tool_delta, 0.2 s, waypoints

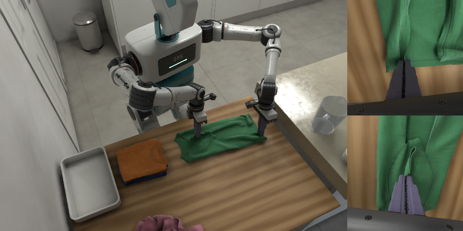R 95 1105 776, 6 99 -15, 31 -17 -93, 3. L 410 1123 796, 6 99 -15, -32 16 93, 3. Base. Camera 1952, -2 78 63, 100 2 0

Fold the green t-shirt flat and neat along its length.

R500492506500500500502 L501502501500500500503 B500500500
